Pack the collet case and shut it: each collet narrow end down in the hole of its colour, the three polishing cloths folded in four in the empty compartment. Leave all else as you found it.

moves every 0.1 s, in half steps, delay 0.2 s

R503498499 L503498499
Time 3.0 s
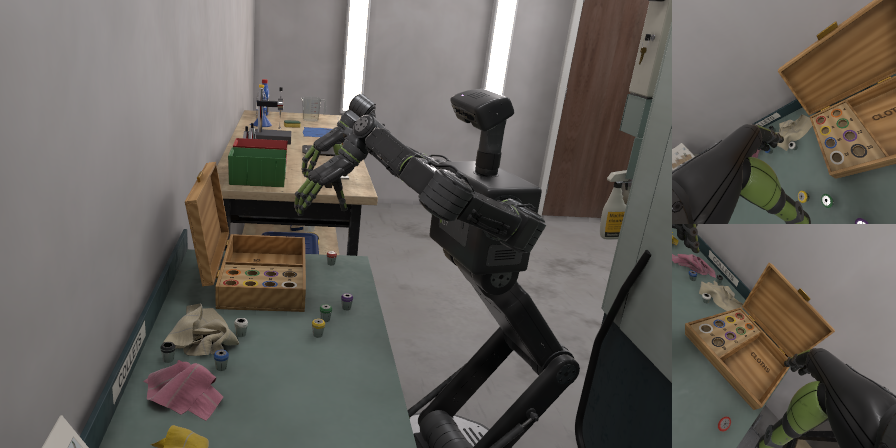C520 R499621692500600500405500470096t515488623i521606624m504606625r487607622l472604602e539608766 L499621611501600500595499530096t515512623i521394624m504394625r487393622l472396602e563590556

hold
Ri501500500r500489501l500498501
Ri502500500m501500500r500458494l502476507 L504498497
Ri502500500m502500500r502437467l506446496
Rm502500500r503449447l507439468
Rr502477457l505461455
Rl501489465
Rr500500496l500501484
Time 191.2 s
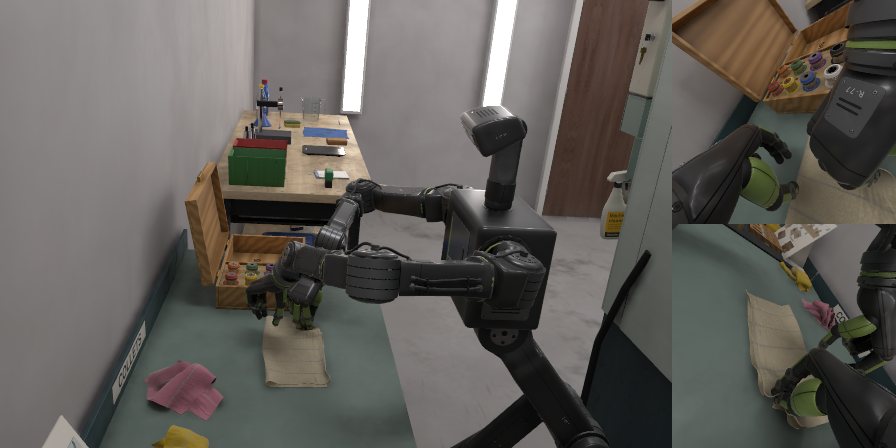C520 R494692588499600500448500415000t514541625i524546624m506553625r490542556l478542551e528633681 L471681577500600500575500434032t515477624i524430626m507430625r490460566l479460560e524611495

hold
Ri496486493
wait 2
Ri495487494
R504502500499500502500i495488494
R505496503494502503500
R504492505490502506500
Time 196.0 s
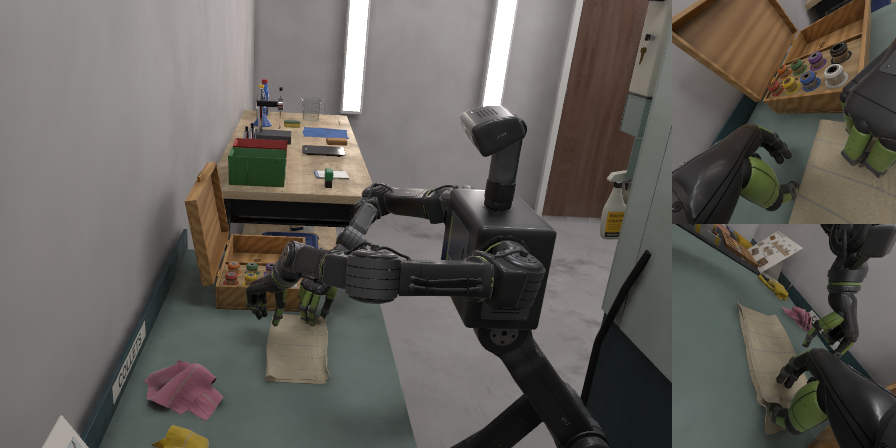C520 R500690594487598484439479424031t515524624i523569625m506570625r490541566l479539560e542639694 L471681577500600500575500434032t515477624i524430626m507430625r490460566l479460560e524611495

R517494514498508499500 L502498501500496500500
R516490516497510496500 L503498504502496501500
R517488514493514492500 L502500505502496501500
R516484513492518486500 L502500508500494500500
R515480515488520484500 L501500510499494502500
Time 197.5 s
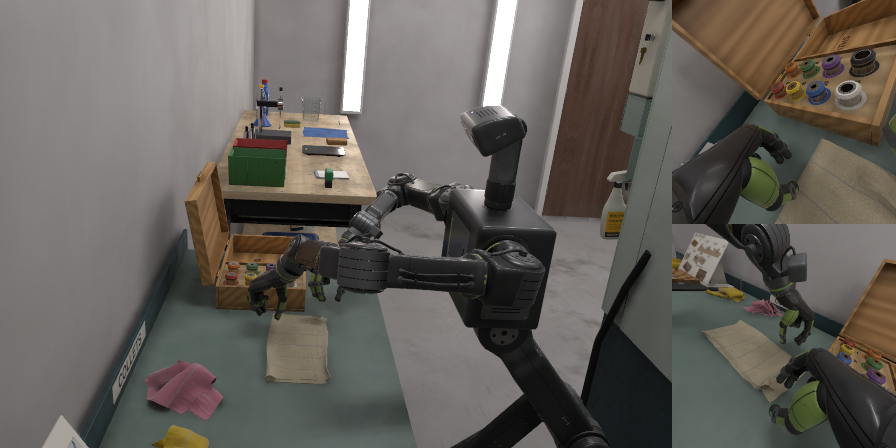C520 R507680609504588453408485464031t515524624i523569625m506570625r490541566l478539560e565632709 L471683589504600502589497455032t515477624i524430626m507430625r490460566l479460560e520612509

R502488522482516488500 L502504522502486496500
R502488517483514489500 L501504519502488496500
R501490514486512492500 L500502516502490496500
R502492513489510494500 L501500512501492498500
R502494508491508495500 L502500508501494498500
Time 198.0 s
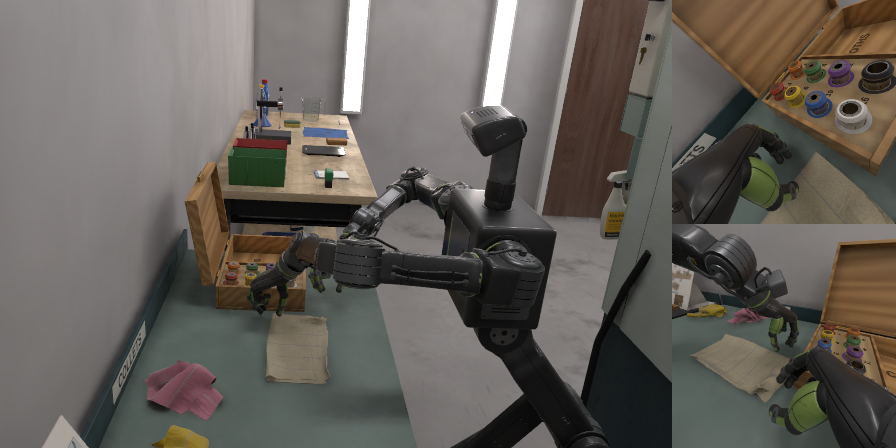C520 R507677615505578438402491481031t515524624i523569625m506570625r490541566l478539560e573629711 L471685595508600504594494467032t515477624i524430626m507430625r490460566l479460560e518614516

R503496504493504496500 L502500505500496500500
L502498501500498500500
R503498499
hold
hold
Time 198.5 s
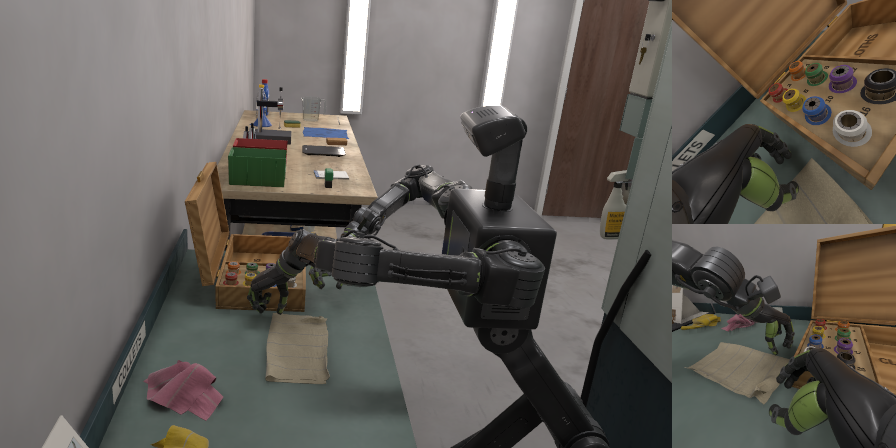C520 R507676617505574433401493486031t515524624i523569625m506570625r490541566l478539560e575627712 L471686597509600505596493471032t515477624i524430626m507430625r490460566l479460560e518614518

hold
L506502506500492500500t500498500i500501500
L510506510502484501500t501493499i500504499m500503499r500500499l500500499
L513510514503478499500t500497500i500502500m500503500r500500501l500501500e498496529
L514510517501476498500t501493498i500504499m500503499r500500499l500500499e499500531
L512510516501478498500t500501500i500499500m500499500r500500501l501500500e498508533
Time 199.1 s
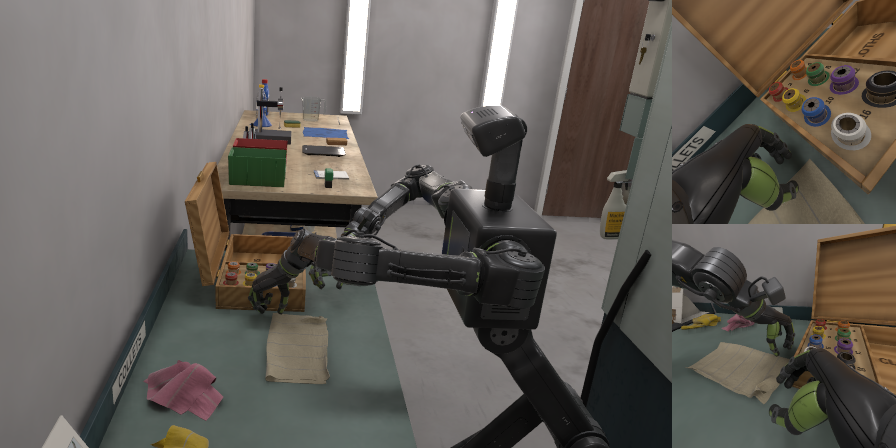C520 R507676617505574433401493486031t515524624i523569625m506570625r490541566l478539560e575627712 L472687599508599506598493479026t515473624i524432625m507431625r490460566l478460559e518614521

L513514514503480499500i500499500m500500501
L511514506i500499501m500500501
L506514501500496500500
L503510499
L503506499
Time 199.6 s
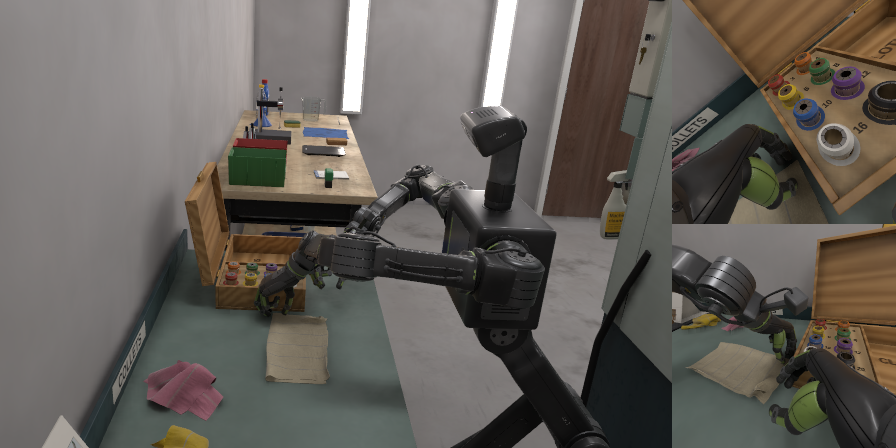C520 R507676617505574433401493486031t515524624i523569625m506570625r490541566l478539560e575628712 L474691602508599509600493495026t515473624i524432626m507432625r490460566l479461559e518616527

L503502499
hold
hold
L501502498497500494500
L501504498492502489500m500499501e499518515
hold
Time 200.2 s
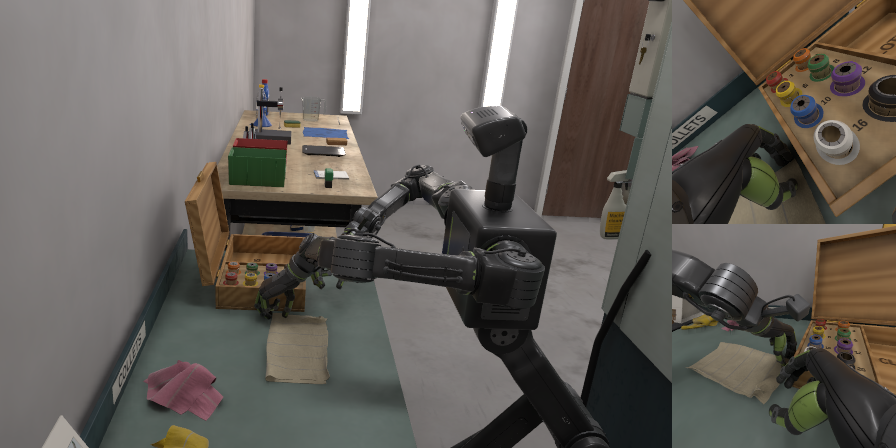C520 R507676617505574433401493486031t515524624i523569625m506570625r490541566l478539560e575628712 L474692603508599508600492496025t515473624i524433626m506433625r490460566l479461559e518617528

hold
L505506496499500497500i500499500m500498501
hold
hold
Lt500496501i500505500m500504501
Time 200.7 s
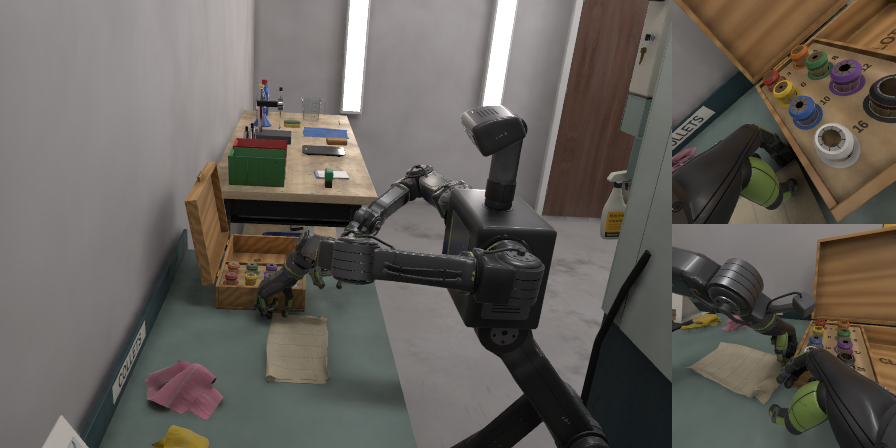C520 R507676617505574433401493486031t515524624i523569625m506570625r490541566l478539560e575627712 L474692603512599505599488495025t515473624i524433626m506433625r490460566l479461559e518618528

L504506497500500496500e499516502
Lt500496500i500506500m500505500e499522497
Lt500494500i500506500m500505500
L506506497500500496500t500494500i500506500m500505500e499522502
Li500506500m500505500e500522500
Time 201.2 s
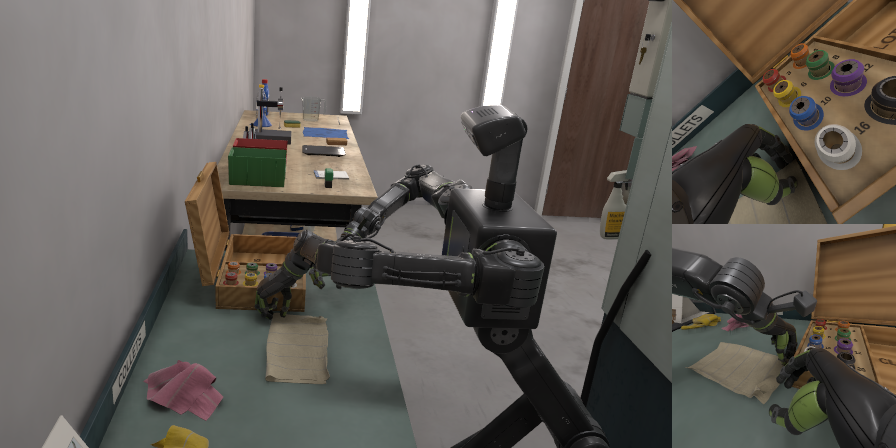C520 R507676617505574433401493486031t515524624i523569625m506570625r490541566l478539560e575627712 L474692603514599505599487495014t515469625i524439626m506439625r490460566l479461559e517621528

Lt500494500i500506500m500505500e499520502
L504504497499502497500t500494500i500505500m500504501
L504504497498502495500t500494500i500505500m500504501e501516503
Lt500493499i500505499m500505500
Lt500494499i500505499m500505500
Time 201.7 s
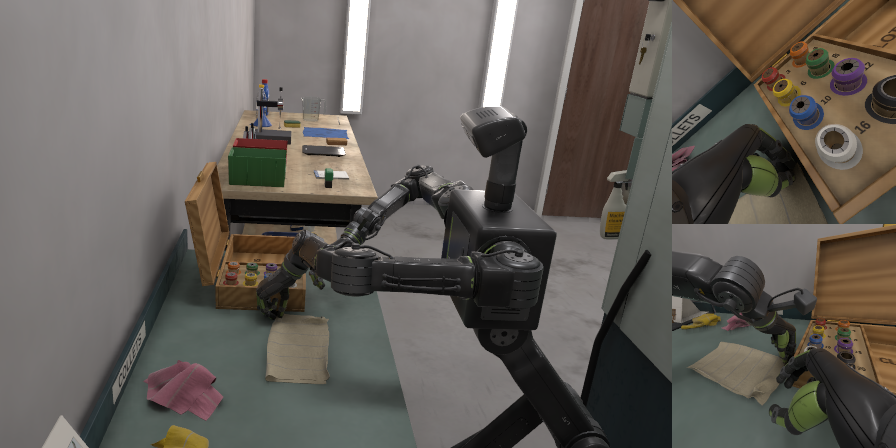C520 R507676617505574433401493486031t515524624i523569625m506570625r490541566l478539560e575628712 L474692603516599505599484495000t515460625i524448626m506447625r490460566l479461559e517624527

Lt500494499m500505500
Lt500492497i499503499m500503499r500500499
Lt502479491i496510496m499508495r500500497l500500498
Lt503467484i494515493m498513491
Lt504467483i494516492m498514491r500500497l500500497
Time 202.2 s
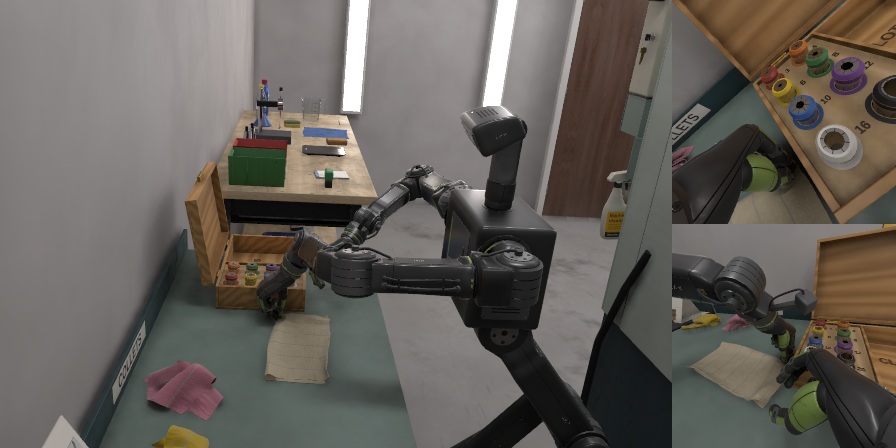C520 R507676617505574433401493486031t515524624i523569625m506570625r490541566l478539560e575628712 L474692603517598504598483495000t515457624i524451625m507452625r490460565l479461559e518625527

Lm498513492r500500497
Lt503470484i493514493r500500497l501500498
Lr500500497l501499498
L504498497499500502500r500500497l500499498
L505494498498500508500l500500498
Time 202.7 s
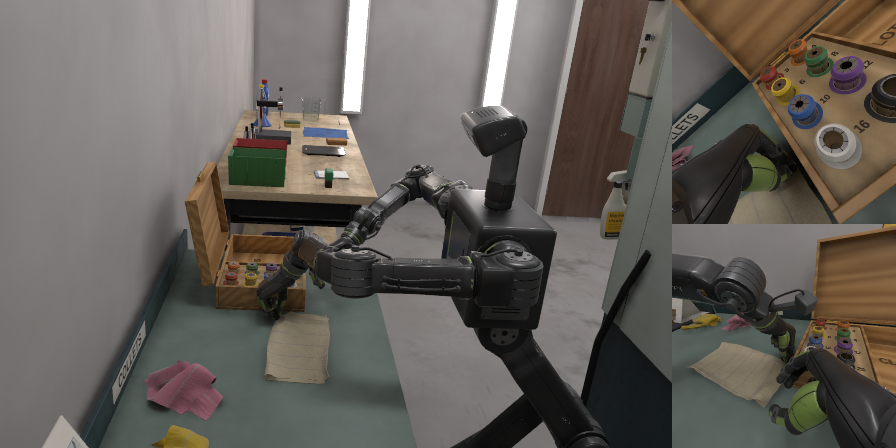C520 R507676617505574433401493486031t515524624i523569625m506570625r490541566l478539560e575628712 L474692603517598505598483495000t515454624i524453625m506453624r490460561l479460555e518625527

L505488498496500512500r500499497l500500498
L505486498496498512500l500499498
L505488498497500510500
Lr499499499l500499499
Lr499499499l500499499
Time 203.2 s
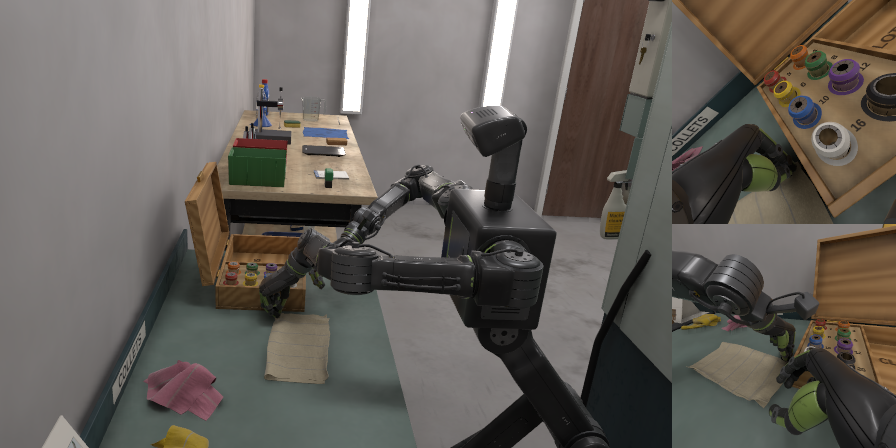C520 R507676617505574433401493486031t515524624i523569625m506570625r490541566l478539560e575627712 L475691603510600502599490496000t515454624i524453625m506453624r490459557l479459552e517623528

Lt500499499i499499500m500498500r499499500l500500501
Lr500500503l501501503
Lt500498499m500499500r500499504l501502504
L504498500499500502500t500503500i500497500m501496501r500500503
L507498499499500506500t500515501i501489501m500487501r500500503l501501504
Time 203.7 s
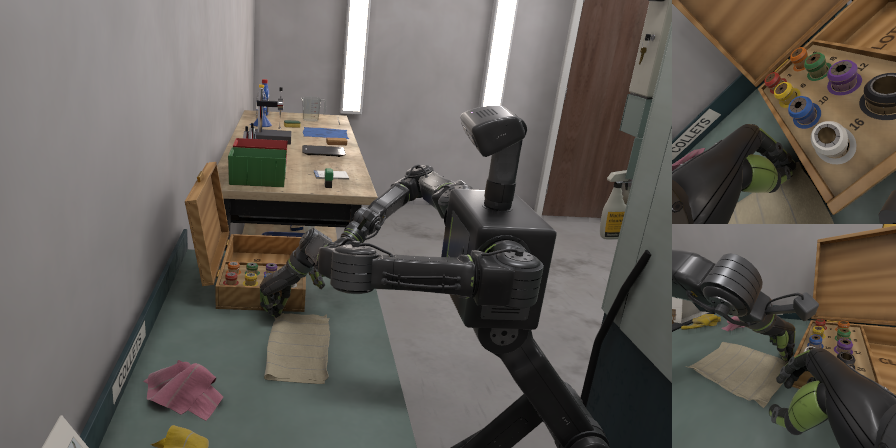C520 R507676617505574433401493486031t515524624i523569625m506570625r490541566l478539560e575627712 L475690602509600502600492495000t515455624i524449626m506451624r490458559l479459554e517623527

L507496499500500509500t501519501i501483501m500483501r500499503l500501504
L506496497500500509500t500521500i500485500m500480500r500500502
L506498497498500508500i499488499m500487500r500500502
L507498499499500506500t499507500m500494500l500500501e500510504
L504496500500500504500e500514500
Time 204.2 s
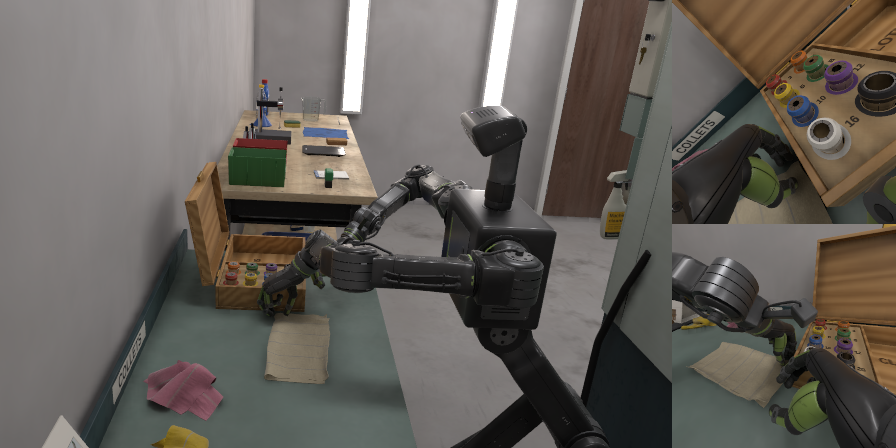C520 R507676617505574433401493486031t515524624i523569625m506570625r490541566l478539560e575627712 L476690602502600501600498495031t516476624i524431626m506429625r490458563l479461559e517622527

L504498497r500501501
hold
Lr500501501
Lr500501501
hold
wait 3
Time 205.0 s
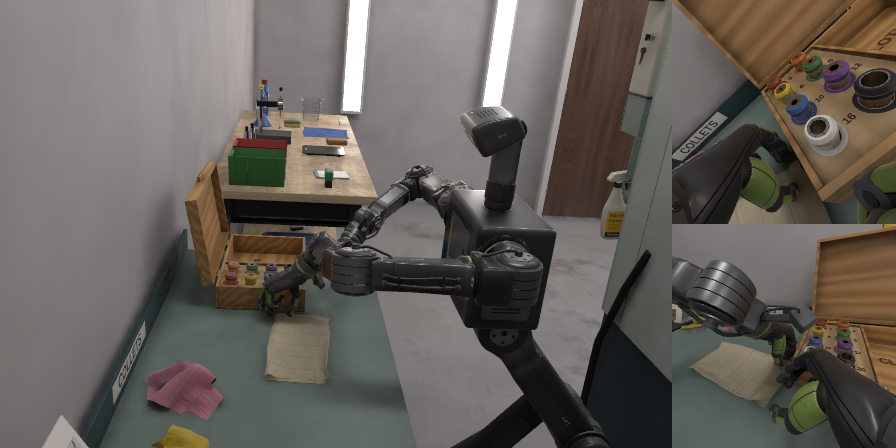C520 R507676617505574433401493486031t515524624i523569625m506570625r490541566l478539560e575628712 L476690603500600500600500495036t515479624i524428625m506428625r490460566l478461560e517624527

L509500496
L515502494499500502500
L514506496
L510510499501500503500
L505510498
L504508497
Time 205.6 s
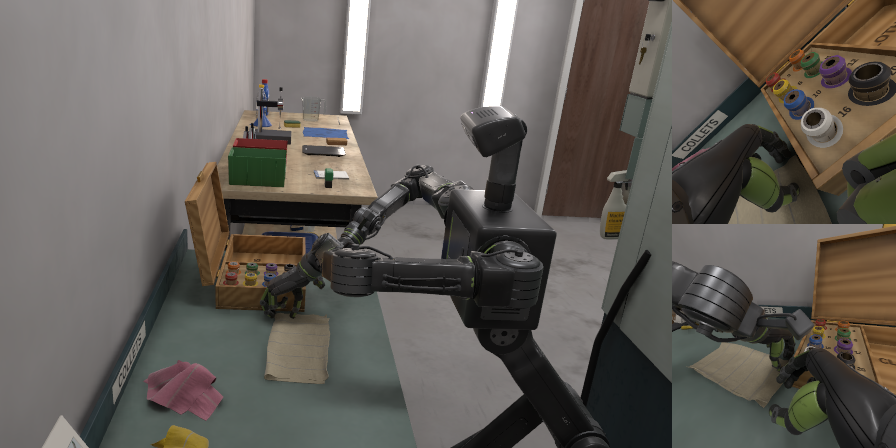C520 R507676617505574433401493486031t515524624i523569625m506570625r490541566l478539560e575628712 L478692602499600500600501495036t515479624i524428625m506428625r490460566l478461560e517624526

hold
hold
hold
Lt501496500i500505500m500505500
hold
Li500505500m500505500
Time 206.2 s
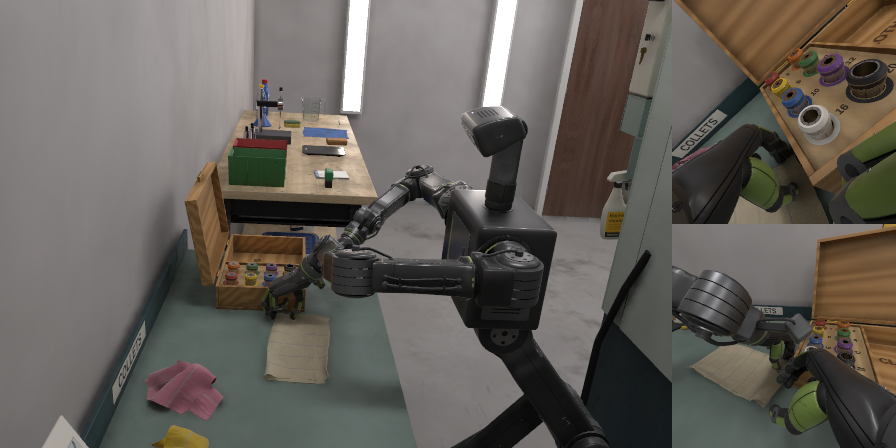C520 R507676617505574433401493486031t515524624i523569625m506570625r490541566l478539560e575628712 L479692602499600501600501495034t514478624i524429625m506429625r490460566l478461560e517624526

Lt500496500i500505500m500505500
Li500505500m500505500
Lt500501500i500505500m500505500
Li500506500m500505500
Li500506500m500505500
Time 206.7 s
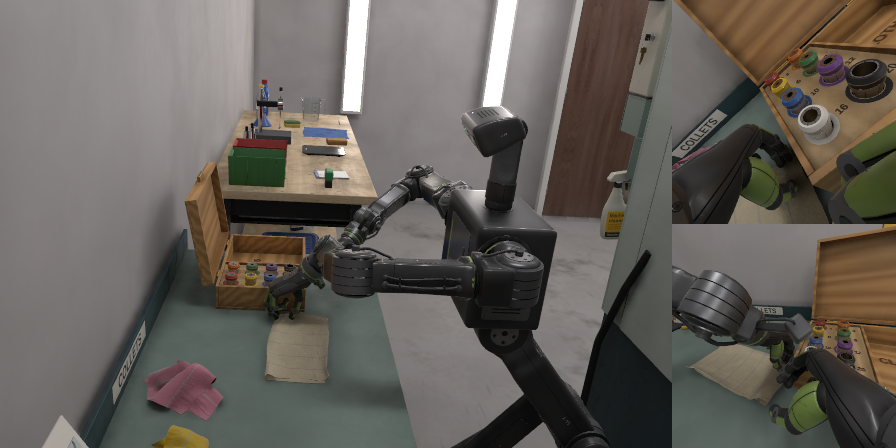C520 R507676617505574433401493486031t515524624i523569625m506570625r490541566l478539560e575628712 L479692602499600501600501495023t514475624i524437626m506437625r490460566l478461560e517625526

Li500506500m500505500
Li500507500m500505500
Li500507500m500505500
Li500507500m500505500
Li500507499m500505500
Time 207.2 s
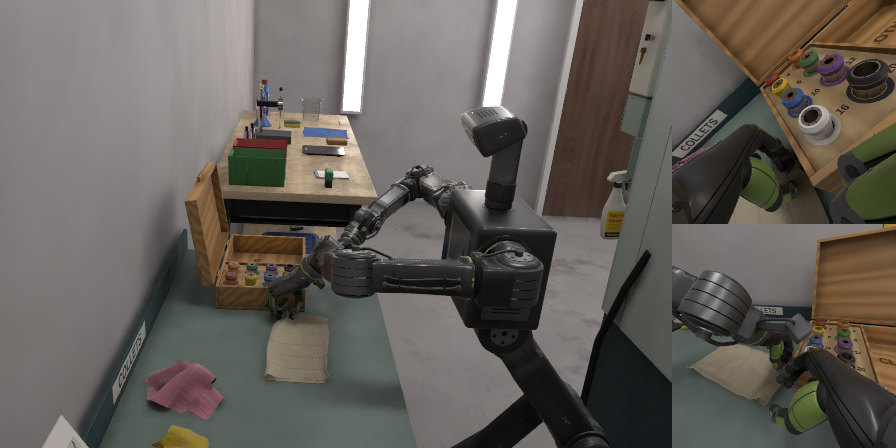C520 R507676617505574433401493486031t515524624i523569625m506570625r490541566l478539560e575628712 L478692602498600501600502496016t514476624i524446626m506445626r490460566l478461560e517625526

Li499506498m500505499
Lm500505500
Lt502494500m500502499
Lt503481496i498506497m499506496r500500498l501500498
Lt504470490i496512494m499511492r500500497
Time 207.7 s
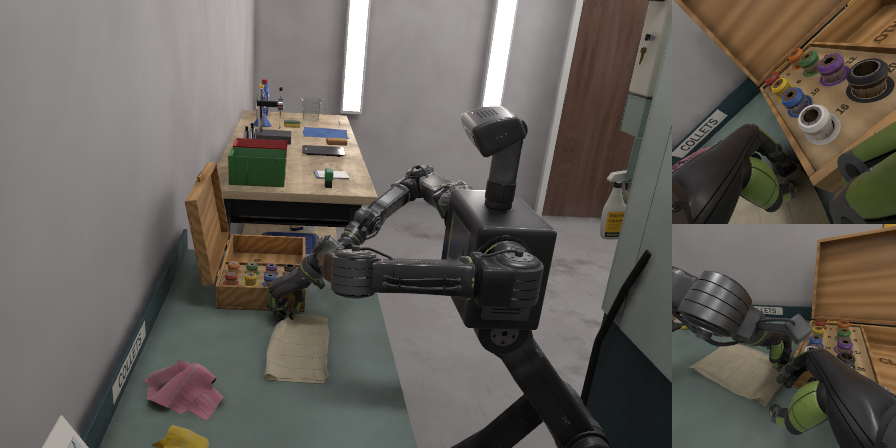C520 R507676617505574433401493486031t515524624i523569625m506570625r490541566l478539560e575628712 L478692602498600501600502495007t514475624i523453624m506452625r490460566l478461560e517625526

L501506498t504470488i495514493m499513492l501500497
Lr500500497
Lr500500497l501500497
Lt504471488m499513493
Lt504470488m499514493r500500497l500500498
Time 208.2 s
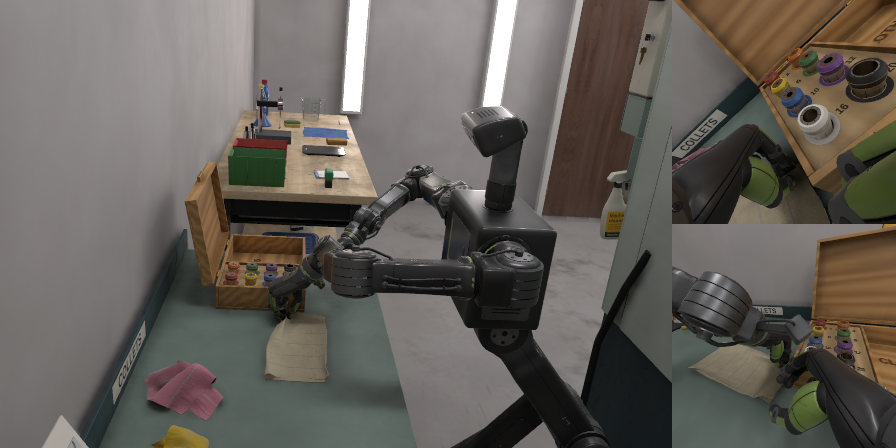C520 R507676617505574433401493486031t515524624i523569625m506570625r490541566l478539560e575628712 L478692602498600501600502495000t515468623i523454624m506454623r490460562l479461556e517625526

Ll500500498
Lm498514492r500499497l500500498
Lt504469487l500499498
hold
Lr500499499l500499499
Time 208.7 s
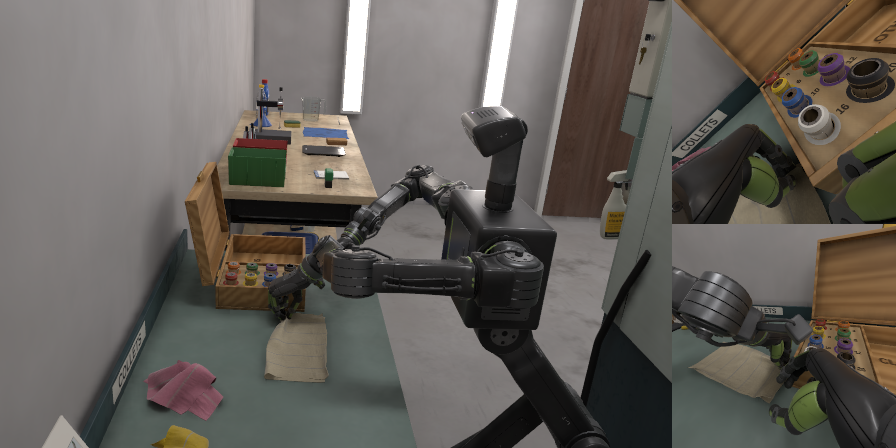C520 R507676617505574433401493486031t515524624i523569625m506570625r490541566l478539560e575628712 L478692602498600500600502496000t515468623i523454624m506455624r490459558l479460552e517625526

Ll500499499
Lr499499499
Lr499499499l500499499
hold
Lr500498499
hold
hold
L504504497
L505502498
L505502498
L505500498
L505500498
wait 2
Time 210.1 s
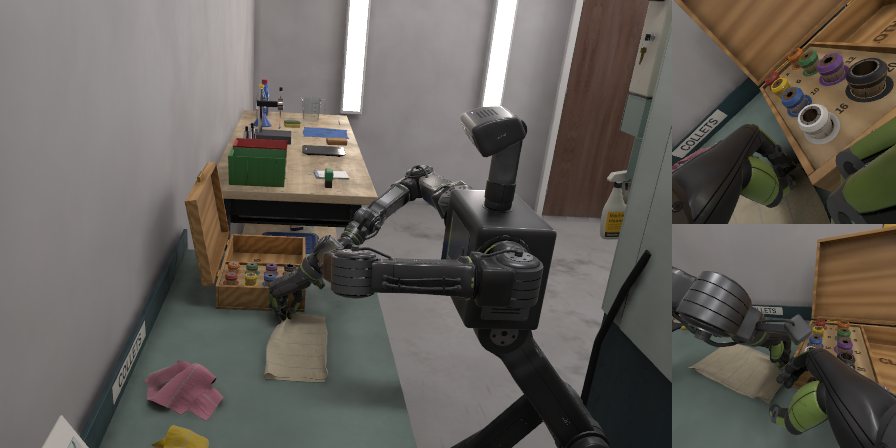C520 R507676617505574433401493486031t515524624i523569625m506570625r490541566l478539560e575628712 L479692602498600500600502495000t515468623i523454624m506455624r490457556l478459551e517624526

hold
L504498497
L504496497
L504492497
L506490497
L507486495
L507484495
L506482497
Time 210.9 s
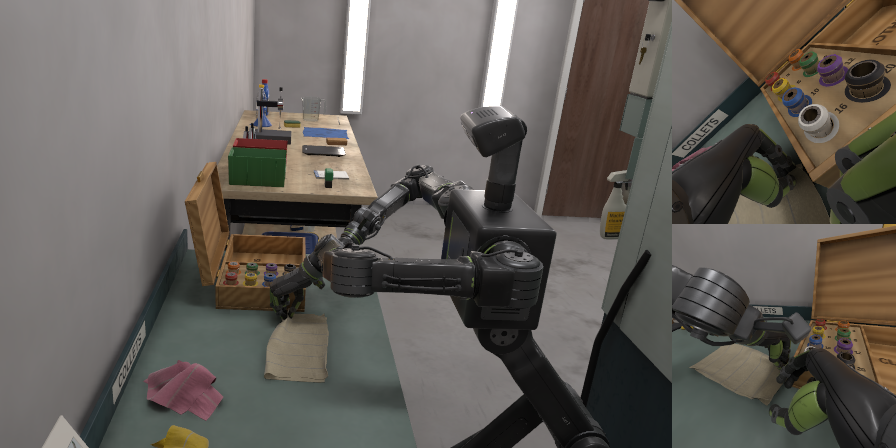C520 R507676617505574433401493486031t515524624i523569625m506570625r490541566l478539560e575628712 L480691602498600500600502495000t515468623i523454624m506455625r490457556l478459551e517623525

L506484497
L506486497
L505488496
hold
hold
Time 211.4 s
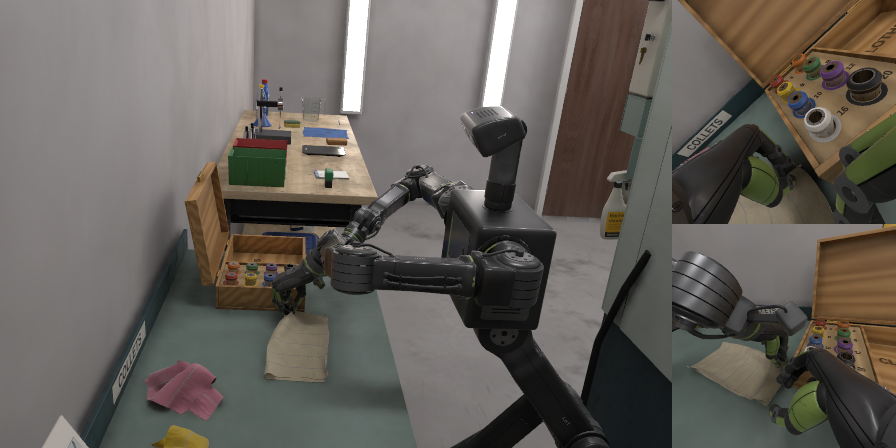C520 R507676617505574433401493486031t515524624i523569625m506570625r490541566l478539560e575628712 L481687601498600500600502495000t515468623i523454624m506455625r490457556l478459551e517621524

hold
L506490497503500499500
L513482493506500501500
L516476488508500502500
L518474487510502503500
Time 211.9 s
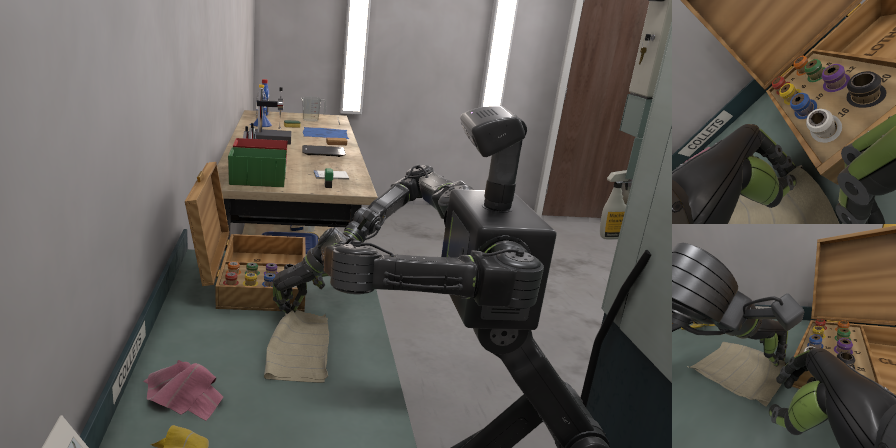C520 R507676617505574433401493486031t515524624i523569625m506570625r490541566l478539560e575628712 L482685601498600503600502496000t515468623i523454624m506455625r490457556l478459551e517620522

L521468486514502503500
L525464484516502504500
L526462482514502503500
L526462485514502503500
L526464485514502503500
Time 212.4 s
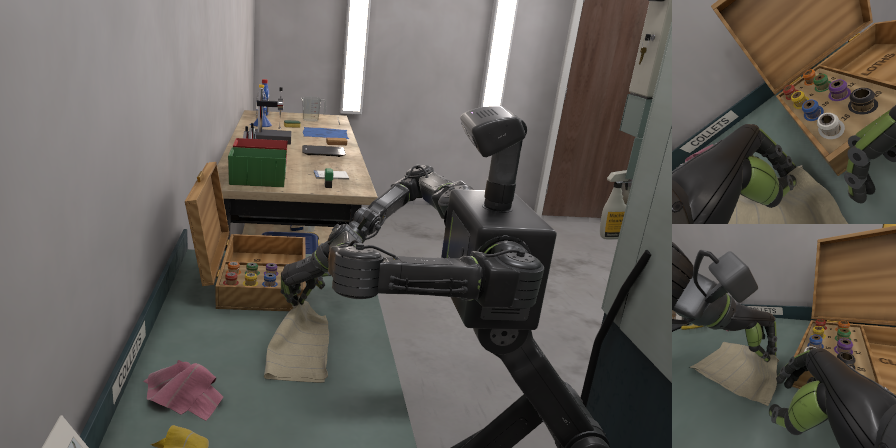C520 R507676617505574433401493486031t515524624i523569625m506570625r490541566l478539560e575628712 L487677597495599515600506494000t515468623i523454624m506455625r490457556l478459551e519618512

L527466483514502503500
L528464481514502503500
L529464479514502503500
L528468479512502502500
L527468480512502502500
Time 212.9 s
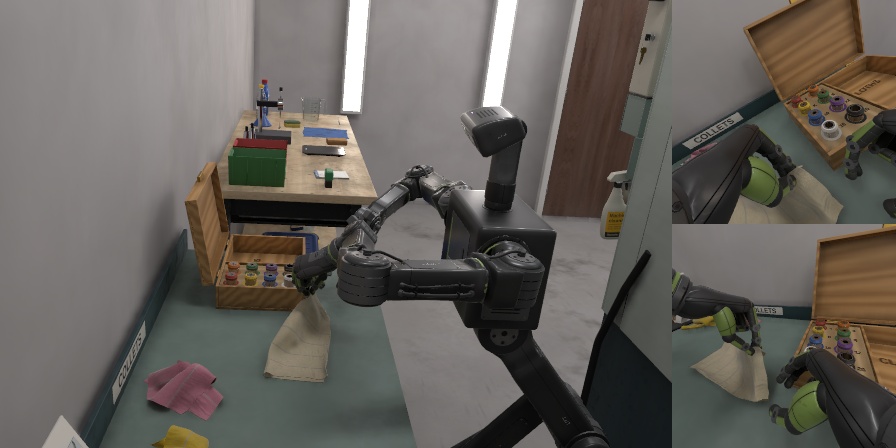C520 R507676617505574433401493486031t515524624i523569625m506570625r490541566l478539560e575628712 L494667593493596528599509494000t515468623i523454624m506455625r490457556l478459551e521616501

L527466480513500505500
L528466479513500505500
L523466478512502502500
L519468478512504502500t504469487
L515470481512502502500
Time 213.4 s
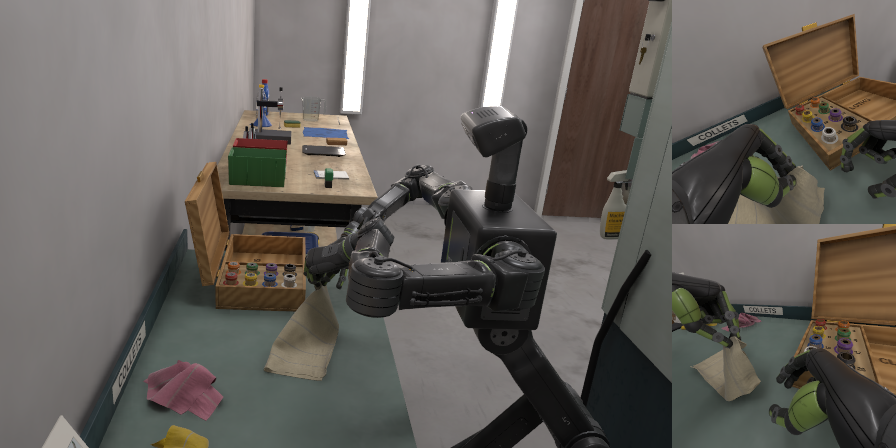C520 R507676617505574433401493486031t515524624i523569625m506570625r490541566l478539560e575628712 L501658588490591540599513494000t515468623i523454624m506455625r490457556l478459551e526615490

L513474484511502501500
L509480487509502500500
L507484490506502501500
L506492494
hold
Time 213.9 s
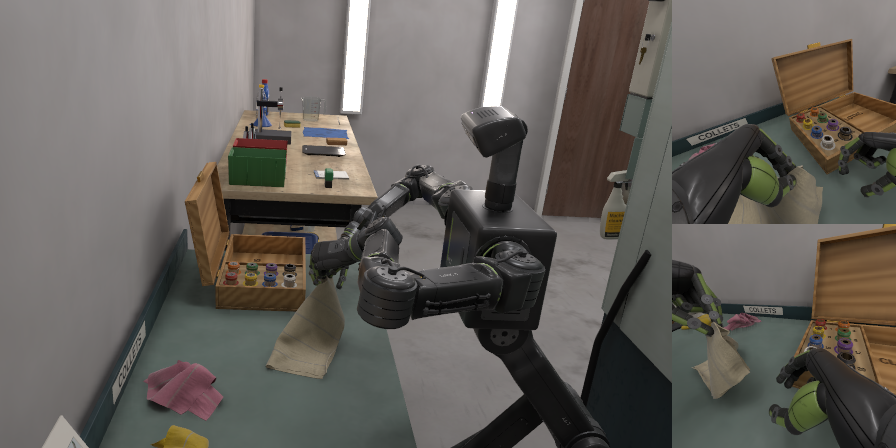C520 R507676617505574433401493486031t515524624i523569625m506570625r490541566l478539560e575628712 L503652585490587548599515494000t515468624i523454624m507454625r490457556l478459551e530615483

hold
hold
hold
hold
hold
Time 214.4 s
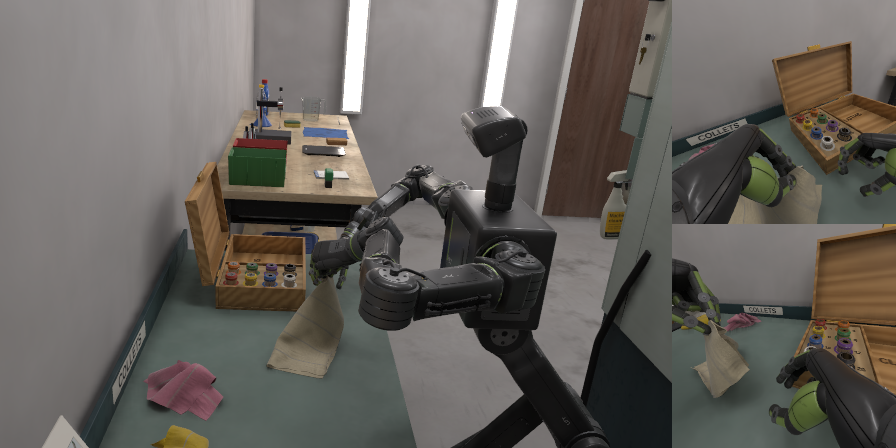C520 R507676617505574433401493486031t515524624i523569625m506570625r490541566l478539560e575628712 L503652585490587548599515494000t515468624i523454624m507454625r490457556l478459551e530615483

hold
R498494495503496499500t500497500i500503500m500503500
R495490488504490497500t500485500i500515500m500515500
R492484485504486497500t500483500i500518500m500517500
R489482483504484497500
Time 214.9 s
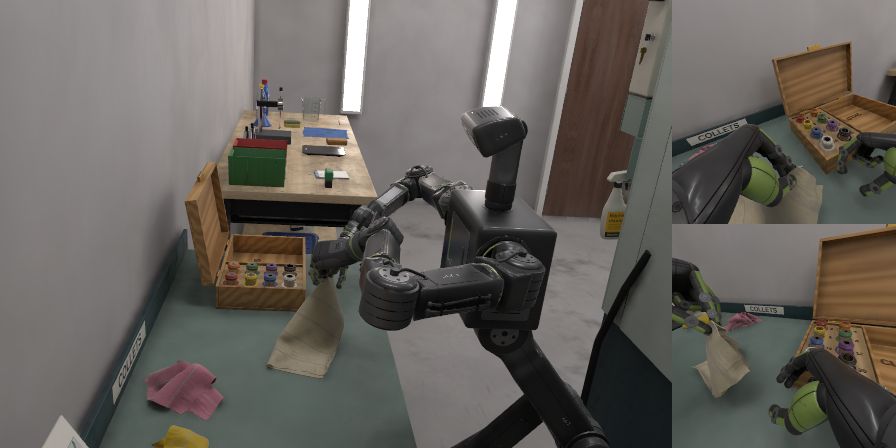C520 R507675616507575434402494483034t515522624i523571625m506572625r490541566l478539560e575628712 L503652585490587548599515494000t515468624i523454624m507454625r490457556l478459551e530615483

R488480480504480497500
R486476476505476496500i500501500e454502484
R483478473505474496500
R482482470505476496500
R484490466506476497500
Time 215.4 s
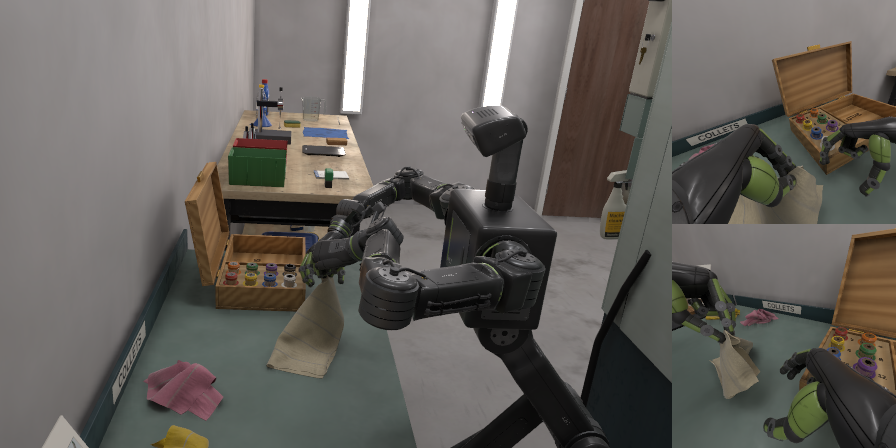C520 R503671612521577439406499465066t515507624i523587625m506587625r490541566l478539560e566629709 L503652585490587548599515494000t515468624i523454624m507454625r490457556l478459551e530615483

R482492465505478498500
R483496468505480498500
R487496473504484500500
R490496476503488499500
R493498483503492499500
